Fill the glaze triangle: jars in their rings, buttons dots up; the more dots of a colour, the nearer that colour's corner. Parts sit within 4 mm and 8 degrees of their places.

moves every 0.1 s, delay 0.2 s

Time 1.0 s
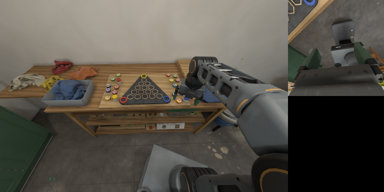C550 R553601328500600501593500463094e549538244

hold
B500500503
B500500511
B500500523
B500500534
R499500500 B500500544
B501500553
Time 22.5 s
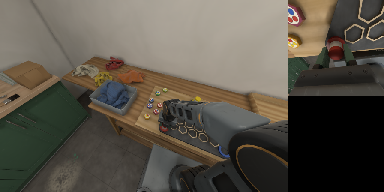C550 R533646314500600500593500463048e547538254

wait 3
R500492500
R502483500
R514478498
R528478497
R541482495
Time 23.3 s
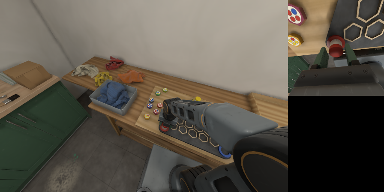C550 R534641314500600500593500463048e548538248

R549488492500500500507
R553492490
R554495488
R554497486
R553498484
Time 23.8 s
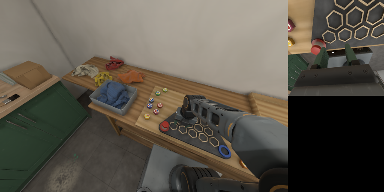C550 R559633310499600500593501463051e548538239

R552498482
R552499480
R551500478
R551501476
R550501474
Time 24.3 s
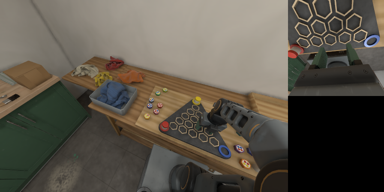C550 R588632300499600500593501463055e547538241

R549501472
R547502471
R547503470499500500500
R546505469
R545506468
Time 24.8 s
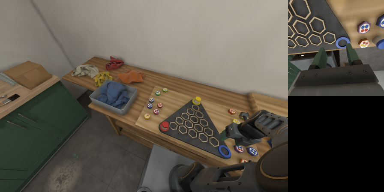C550 R614632285500600500593500463055e555538248

R544507467
R542509467
R538513469
R532516474
R520515483
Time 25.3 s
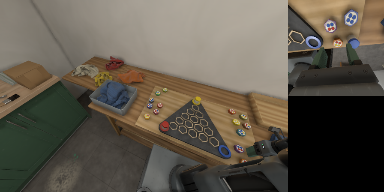C550 R638636267499600500593501463055e571541249

R510513492500500499500
R503508497
hold
hold
hold
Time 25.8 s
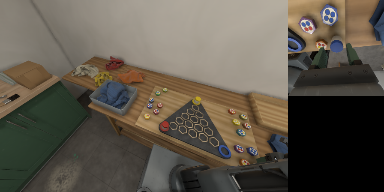C550 R646642260500600500593500463055e578543249

hold
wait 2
R501508499
R501515499
R501516500
R500512500500500500477
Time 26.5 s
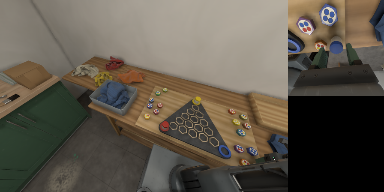C550 R646646260500600500593500463055e580544249

R500507500
R500503500
R500501500
hold
hold
